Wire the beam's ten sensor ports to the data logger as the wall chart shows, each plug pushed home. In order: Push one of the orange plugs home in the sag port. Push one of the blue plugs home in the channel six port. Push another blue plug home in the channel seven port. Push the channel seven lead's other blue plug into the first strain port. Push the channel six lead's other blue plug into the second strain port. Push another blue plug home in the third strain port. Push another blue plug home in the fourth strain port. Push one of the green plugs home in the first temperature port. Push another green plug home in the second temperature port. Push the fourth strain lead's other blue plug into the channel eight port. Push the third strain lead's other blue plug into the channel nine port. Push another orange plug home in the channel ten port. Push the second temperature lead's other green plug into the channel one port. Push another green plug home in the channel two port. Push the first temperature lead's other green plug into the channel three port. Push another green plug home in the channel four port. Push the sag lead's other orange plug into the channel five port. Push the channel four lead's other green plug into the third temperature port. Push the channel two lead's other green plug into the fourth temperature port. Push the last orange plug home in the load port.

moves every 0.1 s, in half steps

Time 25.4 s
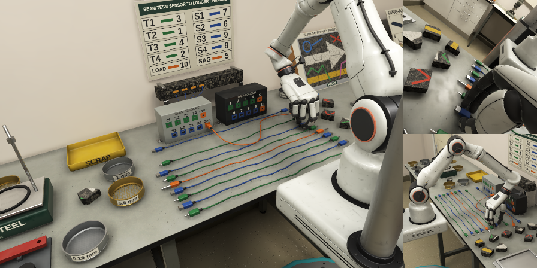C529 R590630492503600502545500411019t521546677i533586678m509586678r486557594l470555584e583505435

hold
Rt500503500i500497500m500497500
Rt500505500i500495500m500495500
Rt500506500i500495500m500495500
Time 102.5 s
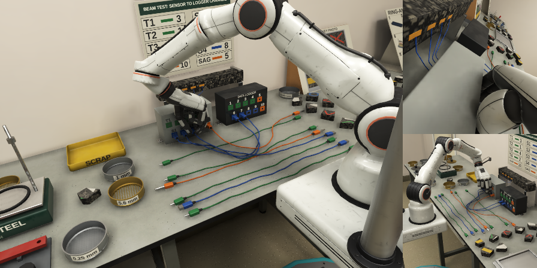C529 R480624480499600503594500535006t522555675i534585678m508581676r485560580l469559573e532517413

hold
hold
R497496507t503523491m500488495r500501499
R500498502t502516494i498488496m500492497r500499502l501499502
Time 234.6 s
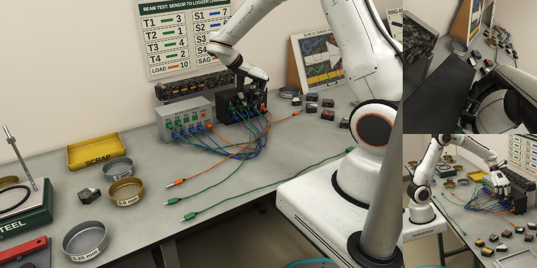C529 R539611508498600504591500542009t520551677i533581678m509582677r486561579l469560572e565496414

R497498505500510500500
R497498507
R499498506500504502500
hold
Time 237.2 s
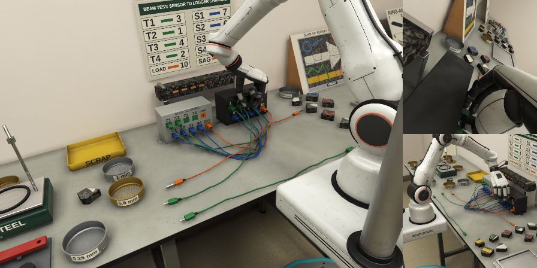C529 R538612507498600504593501536010t523553675i534584677m509583677r486557592l470556583e564496415

Rt501522492r500500496l501501496
R498496500t501520493m499490496r500500496l501501496
R493492504r500500496
R490492508r500501496l500501497
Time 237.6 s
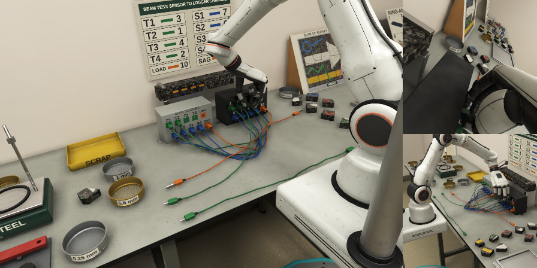C529 R538612507498600504593500536007t523555675i534584677m508582677r486557587l470557578e564497415

R491494514t502523491i498486496m500488495r500501496l500501497
R492494518t502524491r500501496l500501497
R490494519i498485495r500501496l500501497
R489496515l500501497
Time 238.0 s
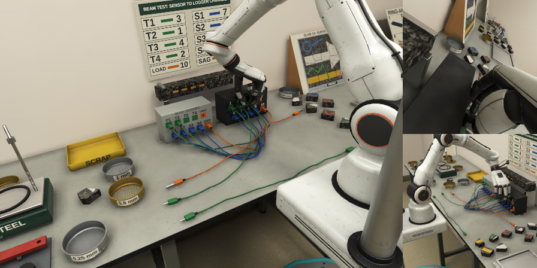C529 R537612509498600503594500535007t522555675i534585678m508582677r486558582l469558574e563498417

R492496512m500487494r499502498l500501498
hold
hold
R495496507t502521492i498486495m499488495r500501500l500500501
R500498502t501509497i499492498m500494498r500498503l501499502
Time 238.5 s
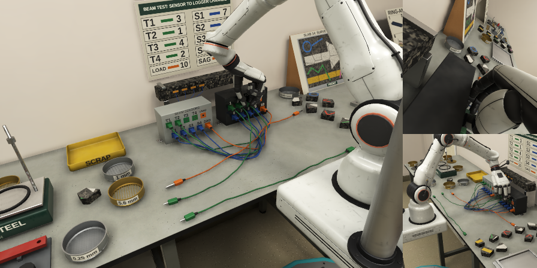C529 R537612509498600504594500535007t522555675i534584678m509582677r486560580l469559572e563498417

R500498502t499496500i499499499m500502500r500498509l501498506
R500498502t499492502i500502500m501504501r500498512l501497506
R502498502t498491502m500505501
R502496500t499491502i500502500r500499504l500500502
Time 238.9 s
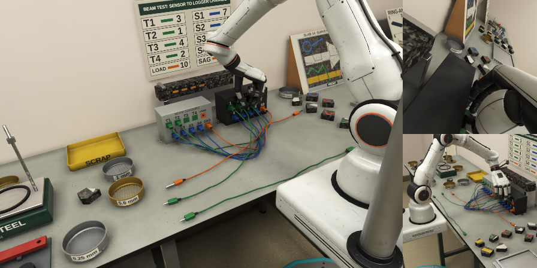C529 R538612509498600504593500536013t522552676i534586678m509586678r486557592l469556579e564497416

R502492500t499491501r500500502l500500502
R502484498t499491502l500500502
R506466491500502500500t499491502m500499500l501500502
R512450481500506500500l501500502
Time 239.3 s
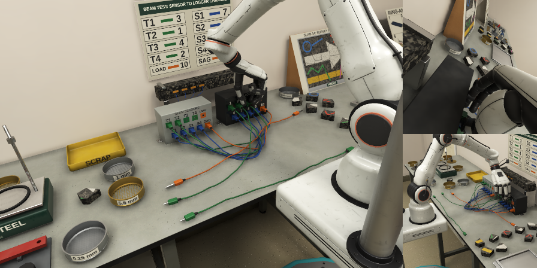C529 R538608508498600504593500536022t521544677i533588678m509587678r486557594l469556582e565496414

R532450467500516500500t500499500i500499500l501500502
R551460452500528500500t501504499l500500502
R558474447498534500500l500499502
R562482446498536500500t500503499
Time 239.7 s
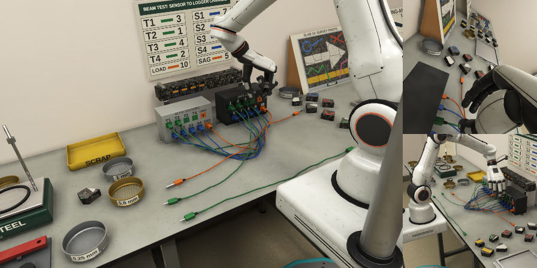C529 R548599499498600505598501518021t521545677i533587678m509587678r486557594l469556584e571491408

R562490446498536498500
R564496446498538498500t500501500
R562500446498536498500
R564500444498536498500
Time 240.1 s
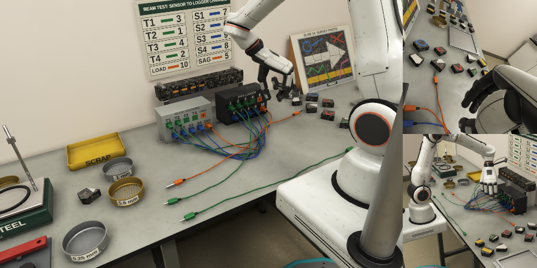C529 R561598488499600505600501491019t521546677i533587678m509587678r486557594l469555585e577488403

R560498446496536499500
R555500451496534499500
R545500462497526497500
R531500473498518498500
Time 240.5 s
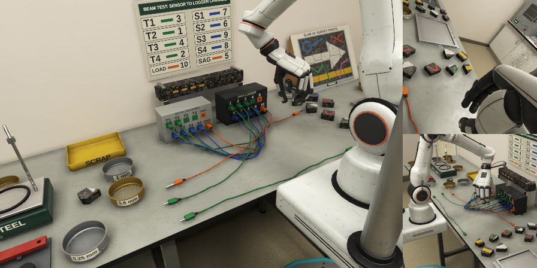C529 R573598478500600504595501468019t521546677i533587678m509587678r486557594l469555585e581486399

R516500486
R505500495
hold
hold
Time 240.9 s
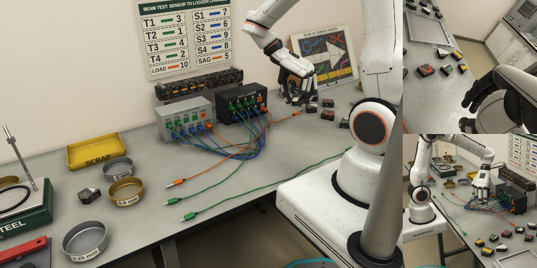C529 R575598476500600504593501464019t521546677i533587678m509587678r486557594l469555585e582486398

hold
hold
B497497501
B490489502
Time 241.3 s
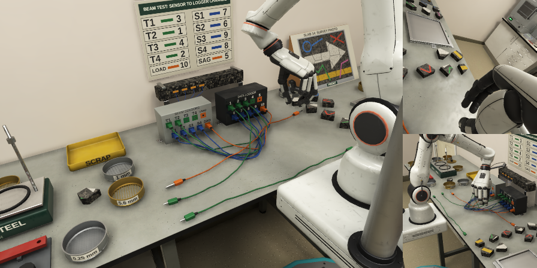C529 R575598476501600503593500464019t521546677i533587678m509587678r486557594l469555585e582486398

B484481502
B483480502
R504498499500500500500 B490488502
hold
